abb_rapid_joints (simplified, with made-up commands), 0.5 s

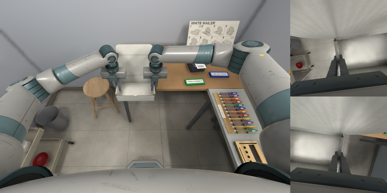R joints 79 21 -99 92 79 -77 73, 604 -61 916, 0 0 -100, 0 -100 0, 9. L joints 60 31 -70 97 65 -95 59, 607 164 917, 1 0 -100, 0 -100 0, 9. Torso joints 823. Base. Head -1 56. Camera 124 2 1536, 56 -1 -83, -1 -100 0
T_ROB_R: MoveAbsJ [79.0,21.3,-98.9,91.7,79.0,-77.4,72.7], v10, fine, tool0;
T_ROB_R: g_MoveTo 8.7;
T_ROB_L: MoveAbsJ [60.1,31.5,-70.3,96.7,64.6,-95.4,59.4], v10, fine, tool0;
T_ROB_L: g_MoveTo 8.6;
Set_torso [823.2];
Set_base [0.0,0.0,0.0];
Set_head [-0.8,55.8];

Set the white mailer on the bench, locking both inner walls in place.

T_ROB_R: MoveAbsJ [79.1,21.2,-99.0,92.0,78.9,-77.6,73.2], v300, fine, tool0;
T_ROB_R: g_MoveTo 7.0;
T_ROB_L: MoveAbsJ [59.9,31.9,-70.0,97.2,64.9,-95.0,59.3], v300, fine, tool0;
T_ROB_L: g_MoveTo 6.4;
Set_base [100.5,-66.5,0.0];
